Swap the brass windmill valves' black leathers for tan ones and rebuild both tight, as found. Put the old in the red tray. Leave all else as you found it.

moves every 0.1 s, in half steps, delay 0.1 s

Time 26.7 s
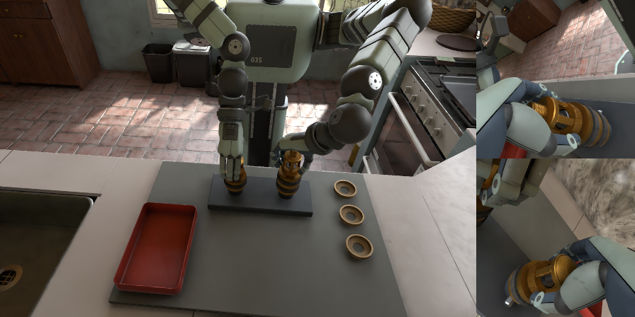C543 R500620373500600500487500401039t513514605i517567606m504564606r490564603e462527429 L533615369500600500569500427039t512485604i518433606m503432606r490436603e584543408

Rt501512498i500491499m500497499 Lt501491499i500507499m500504499
R501500503500480500500t500508498i500495499m500498499 L500498504501480498500t501485497i500510498m500505499
R501498503502438501500t501509498i500495499m500498499 L502498505500440500500
R501496503500406500500t501509498i500494499m500498499 L501496507500406500500t502484496i499511498m500506499r500501500e613516510
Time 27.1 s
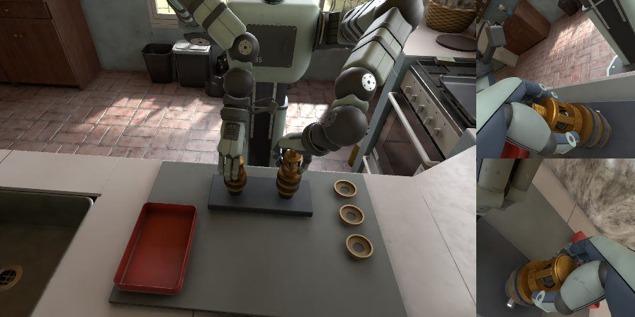C543 R500621373500600500484500401035t513516604i517565605m503563605r490560603e463527428 L533615369500600500567500425035t512483604i518435605m503434605r490439603e583543408

R503496503500392500500t501512498i500492499m500496499 L501496507500392500500r500502500
R503496503501388498500i500491499r500498500 L501494507500390500500i499511499
R503496503501386498500m500495499 L500494506500388500500t503485497
R503496503499384497500t501512498 L500494506500384500500
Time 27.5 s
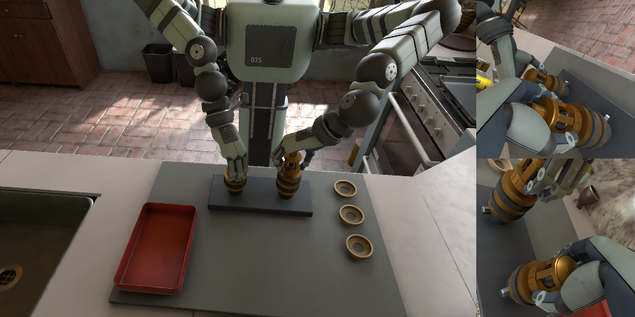C543 R500620373500600501553501415035t512517604i517565605m503563605r490560603e442532432 L533615369500600500599500488034t512482604i518435605m503435605r490440602e606546411

R503496503498384499500t502514497i500490498 L500496506500384500500
R503496503498384499500t502516496m501495499 L500496506498384499500e484478502
R503496503500386500500 L498496506498386499500
R501498503500388500500 L498498504498388499500
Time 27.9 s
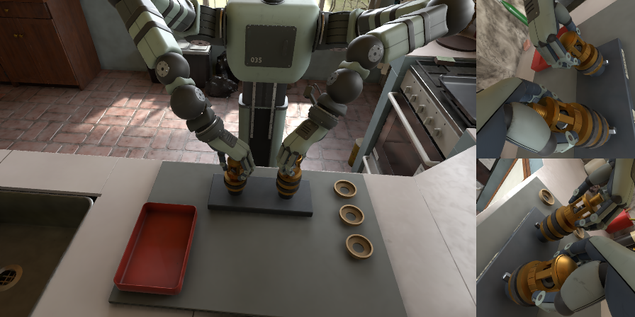C543 R500620372500600500598500481034t512516604i518564605m503562605r490558603e441538428 L532615370500600501576499565034t512482604i518435606m503435605r490441602e611544415

R500498504500388500500 L497498503500390500500
R500498504500396500500t501512498i500492499m500496499 L497498503500396500500t502489498i499509499m501504499
R500498504502434501500t500504500i500497500m500499500 L498498504498432499500t500496500i500503500m500501500
R500498504502482501500t500499500i500499500m500501500 L500498504499478497500t499500500i500499500m500499500
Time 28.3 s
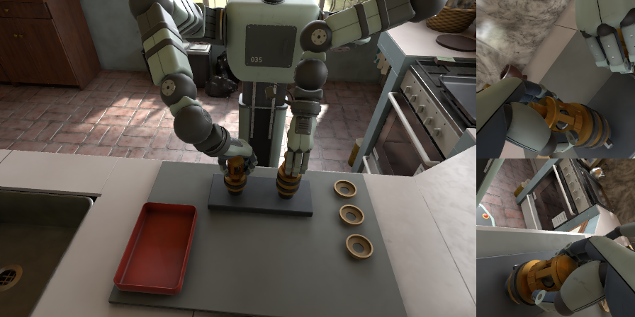C543 R500620372501600500582499557034t513517604i518564605m503562605r490558603e457543419 L532615370499600500509500600034t513482604i518435606m503435605r490441602e590535413

R500498506499540502500i500501500r500501500 L502498505501538498500t500500499r500499500
R500498506499584502500t500499500r500502500 L503498503501584498500t500501500i500499500m500499500r500498500
R500496506500606500500t500499500i500501500m500501500e411482541 L505498504500606500500i500499500m500499500
R502496505500610500500t500497500i500503500m500503500r500504500 L505498504500610500500t500503500i500498500m500497500r500496500
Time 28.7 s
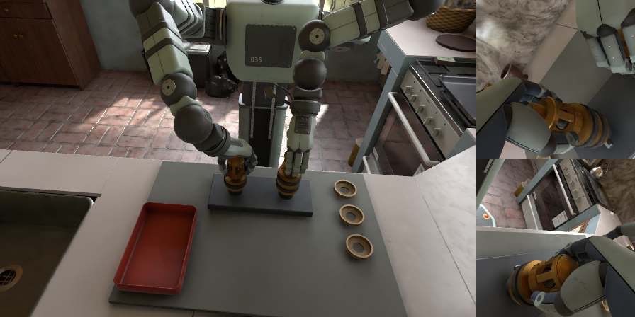C543 R500620372500600500591500541038t513515604i518566605m503564605r490559603e453542421 L532614370500600500526500597038t512483604i518432606m503433605r490440602e596536414

R500498504500612500500 L504498502500612500500i500497500m500497500
R498498504500614500500i500501500 L502498501499616502500
R498498504498614499500i500499500 L503500499499618502500i500499500
R499498502497614501500t500499500r500503500e507476514 L503500499500616500500t500503500i500502500m500501500r500497500
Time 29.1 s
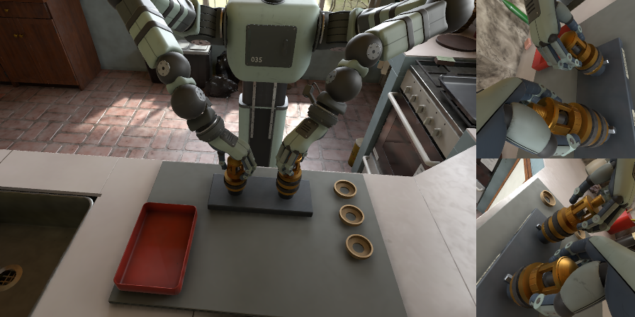C543 R500620373500600501593500462043t512512604i518568605m503567605r490563603e439538430 L533614370500600500587500549043t512486604i518430606m503430605r490436603e612544415

R500500500497614501500r500504500 L501500498500614500500i500503500m500502500r500496500
R500500500498612499500t500501500r500498500 L499500497502612501500t501500501i500499500m501501500r500502500
R500498500498610499500t500505500m500496500 L500500500502610501500t501495501i500501500m501504500
R500498500500608500500m500495500 L499500502500610500500t501495500i500504499m500505500
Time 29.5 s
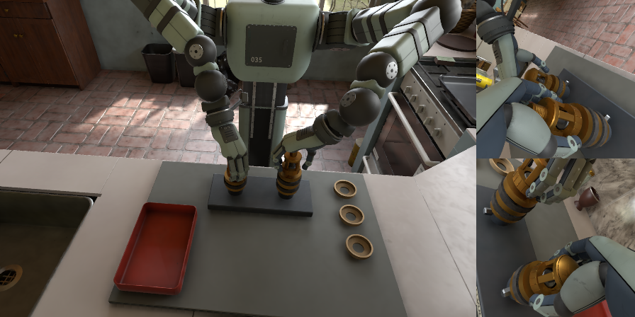C543 R500620373500600500536500407043t512511604i518567605m503567605r490565603e445531431 L533615369500600500595500470044t512488604i518431606m503431605r489434603e600544410

R502498501497582501500t500505500m500495500 L499498502500582500500t500496500i500504500m500505500
R502498501497542501500i499497500m500500499 L501498503500540500500i500505500m500499500
R501498503500514500500t501510498i499493499m500499499 L502500505500512500500t500497500i499502500m500501500r500502500
Rt502516497i499490499m500497499 Lt500490498i499505499m500503499
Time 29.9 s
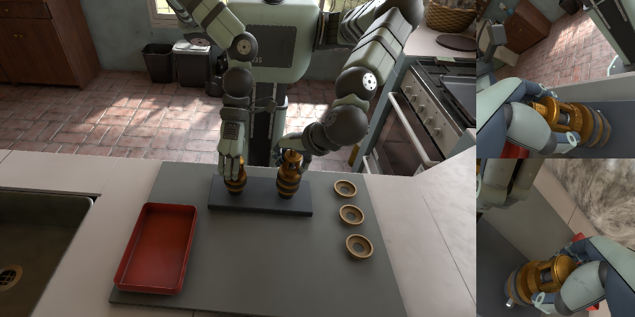C543 R500620373500600499481499402038t512515604i518567605m503564605r490562603e464527428 L533615369500600500564500423038t513484605i518433606m503434606r490437603e581543408

R502500501500474500500t501511498i500494499m500498500 L500498504500472500500t501485497i499508499m500506499
R501498503500430500500t501511498i500493499m500497500r500498500e414516510 L500498504500430500500t501488497i500506499m500504499
R501498503500400500500t502512498i500493499m500497500 L500496506500400500500t501487497i500507499m500505499r500501500
R501498503501390498500t502511498 L500496506500392500500e615522520
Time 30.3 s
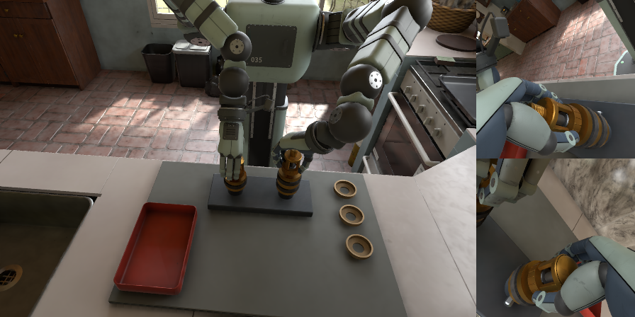C543 R500620373500600500501500400035t512517604i517565605m503563605r490561603e457528429 L533615369500600500578500438035t512482604i518435605m503434605r490439603e589543408

R503496503501388498500 L500494506500390500500
R503498503500384500500 L500494504500386500500t502485497i500508499
R503496503500382500500t502512498 L500494504500384500500t502483496m501506499
R503496503500384500500t502514498i500491499m501496499 L500496504497384501500i499509499e513492510
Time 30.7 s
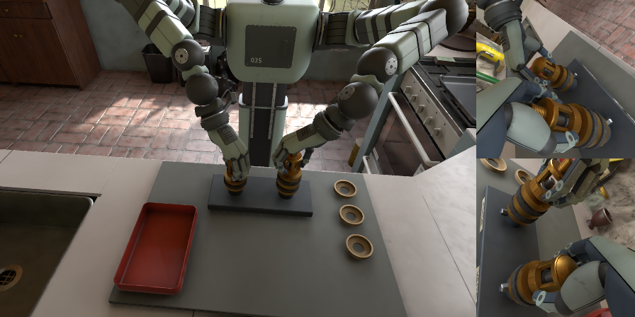C543 R500620373500600500572500431035t512517604i517565605m503563605r490560603e438535432 L533615370501600501599499513034t512482604i518435605m503435605r490440603e610546414

R503498503500384500500t502515497i500490499 L498496504498384499500
R503498503500386500500t502516497 L498496504500386500500m500507498
R502498505501388498500m500496499 L499498502500388500500
R502498505500390500500 L499498502498390499500e379464484
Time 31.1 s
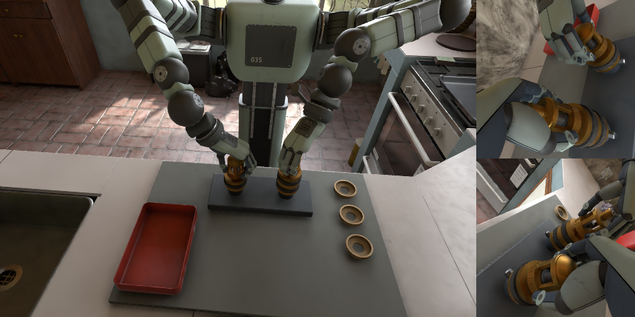C543 R500620372500600500600500506034t512517604i517564605m503563605r490560603e445540425 L532614370500600501558499581034t512481604i518434605m504434606r490440603e607541415

R500498504500404500500t501511498i500494499m500497499 L499498502498402499500t501490498i500507499m500505499e376468492
R500500504502442501500t500502500i500498500m500499500 L499498502500440500500t500497500i500502500m500501500
R500500504502492501500t500499500i500500499m501500500 L501498503500490500500t499500500i500499500m500499500
R501498507501550503500t500499500i500501500m500501500r500501500 L505498504500548500500t499500500m500499500r500499500
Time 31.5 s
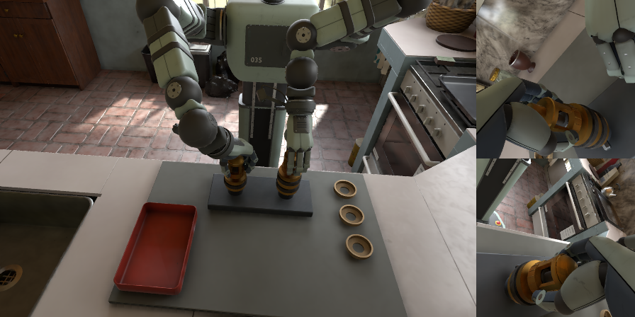C543 R500620372501600500576499565035t512517604i517565605m503563605r490560603e459544418 L531614370500600500498500600035t513482604i518435606m503434605r490440603e586534413

R501498507499590502500t500499500r500502500 L505498504500590500500t500500499i500499500m500499500r500498500
R500496504500608500500t500499500m500502500e411482543 L506498502500608500500t499501500i500499500m500499500
R500496504500610500500t501497500i500503500m500504500r500504500 L506496502499612502500t500503500i500497500m500496500r500496500
R500498504500612500500i500502500m500503500 L504498502499614502500i500497500
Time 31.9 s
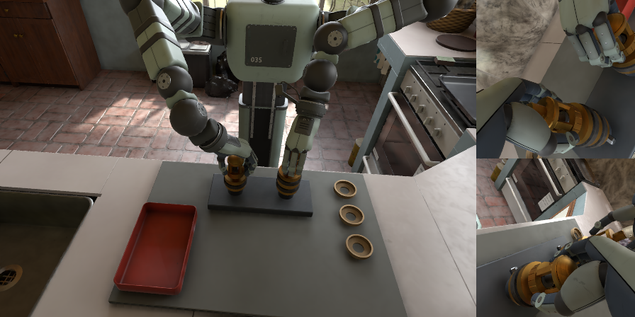C543 R500620373500600500598500519039t511513605i517566605m503565605r490561603e447541424 L532614370501600500547499588038t512483604i518432606m503432606r490439603e603538415

R500498504498614499500i500501500r500503500 L502498501499616502500m500498500
R499498502498616499500t500498500r500505500e480482526 L502498501501616503500t500504500i499500500m500501500r500496500e496528483
R497498501497616501500t500499500 L501498498501616503500i500502500m500503500r500496500
R499500502499614502500 L501500498499614502500i500503500
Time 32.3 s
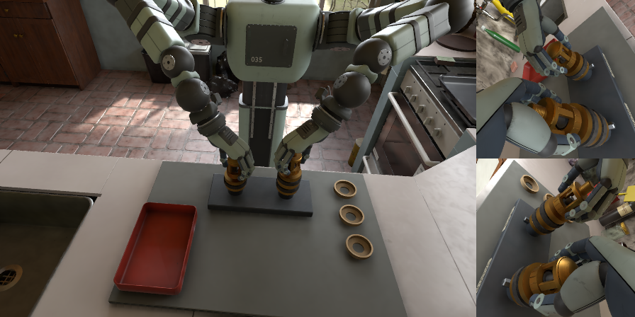C543 R500620373500600500581500441044t512511605i517568605m503567605r490565603e437537432 L533614370501600500597499526044t512486605i518429606m503429606r490435603e611545415

R502498501497610501500t501502500i500499500m500499500r500498499 L501502498500612500500t500498500i500501500r500502500
R500498500498610499500t501506500i501500500m500495500r500495499e604470474 L500502500500610500500t500495500i500503500m500504500r500505500
R500498500498606499500r500495500 L499500502500606500500i500505500m500506500
R502498501498576499500m500495500r500496500 L499498502500574500500t500496500r500504500
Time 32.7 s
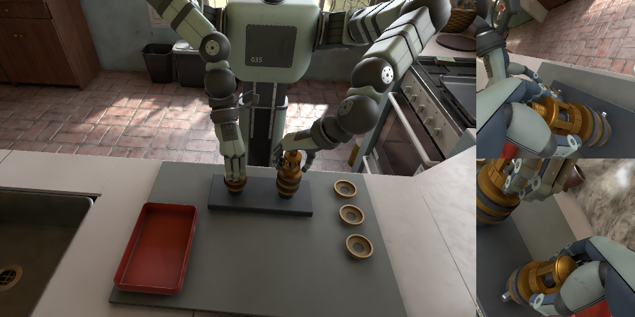C543 R500620373500600500514500401042t513513605i517568605m503566605r490566602e452529430 L533615369500600500585500448042t512487605i518431606m503432606r490434603e593543409

Rt500504500i500496500m501500500r500497500 L501498503500532500500t500499500i500501500m501501500
R501500503499508502500t501510498i499492499m500499499 Lt501494499i500503499m501501499
Rt501516497i499489499m500497499 L505498504500500500500t501488498i500507499m501503499
Rm500496499 Lt501484496i500509498m500505498
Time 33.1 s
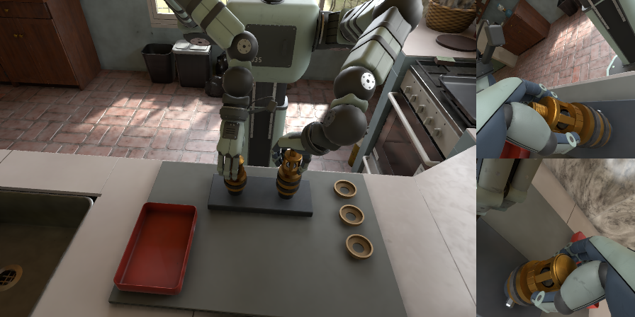C543 R499620373500600499480499402036t513516605i518565605m504564605r490561602e463528428 L532615369500600500563500423037t512484605i518433606m503434606r490438603e581543408

R502498501500498500500t501517496i500490498m500494499r500498500 L503498503500496500500t502486497
R502498501502464501500i500490498r500497500 L502498505500464500500t502485496i499511498m500508498r500503500
R501498503502422501500 L501496507500422500500
R503498503501398498500t502518496 L501496507500398500500i499511499
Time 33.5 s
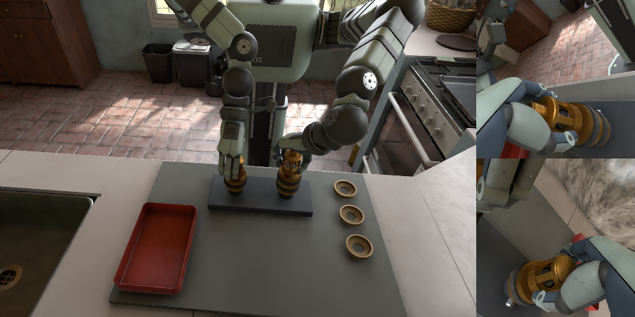C543 R500620373500600500489500401034t512516604i518564605m503562605r490560602e461528428 L533615369500600500570500429034t512482604i518434605m503435605r490439603e585543408

R503498503501390498500e388544519 L501494507500390500500t504485497e614522522
R503496503501388498500 L501494507500388500500
R503496503500384500500 L501494507500386500500
R505496504498384499500 L501494507499384502500
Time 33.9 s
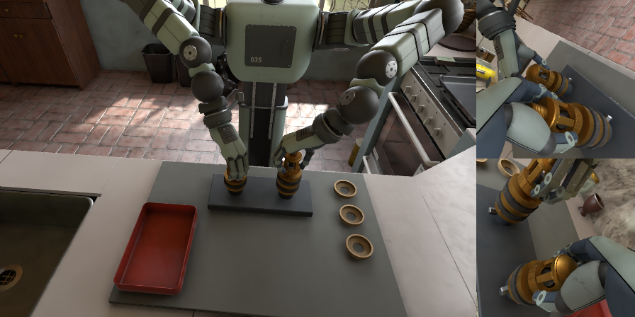C543 R500620373500600501560500420034t511517604i518565605m503563605r490558602e439535432 L532615369501600500600499496034t512482604i518435605m503436605r490441603e607546412

R505496504498384499500 L501494509499382502500
R503498503500384500500 L499496508499384502500e470476498
R503498503500386500500t503517496 L498496506500386500500e434468488
R502498505500390500500 L498496506500388500500
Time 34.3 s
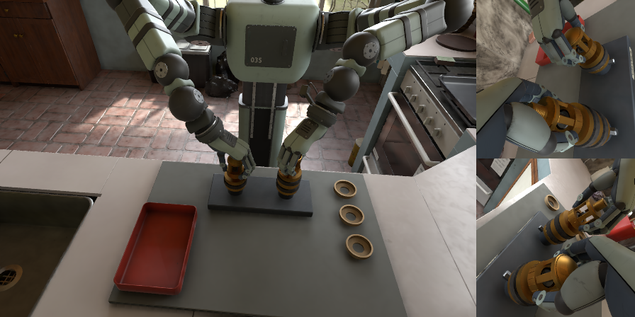C543 R500620372500600500600500490034t512517604i518565605m503563605r490558602e441539427 L532614370501600500570499571034t512482604i518434605m503435605r490441603e610542415

R502498505500390500500t503516497 L496498505498388499500
R500498504502410501500t501509499i500495500m500498500 L496496505498408499500t501491498i500506499m500504499
R500498504502450501500t500501500i500499500m500499500 L498496506497450501500t500499500i500501500m500501500
R500498506502504501500t499499500i500501500m500501500r500501500 L500498504497502501500t500501500i500499500m500499500r500499500
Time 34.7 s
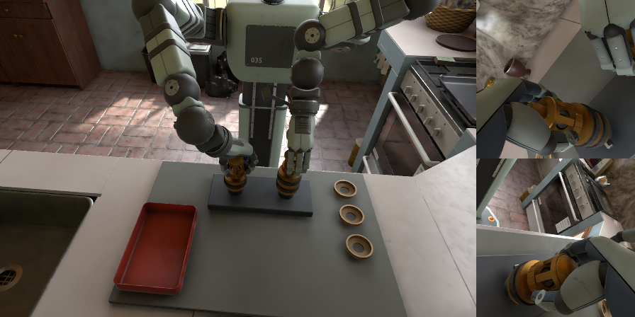C543 R500620372501600500580499561035t513516605i518565605m503562605r490558602e458544418 L532614370500600501504499600034t512482604i518434605m503435605r490441603e588535413

R500498506499560502500 L502498505500558500500m500499500
R500498506499596502500t500499500i500501500m500501500r500502500 L502496505501594498500t500501500i500499500m500499500r500498500
R500498506500610500500i500501500m500502500r500502500 L502496505500608500500t500501500i500499500m500499500r500498500
R500498504500610500500t501497500i500503500m500504500r500504500e419490544 L503498503499612502500t500503500i500497500m500497500r500496500
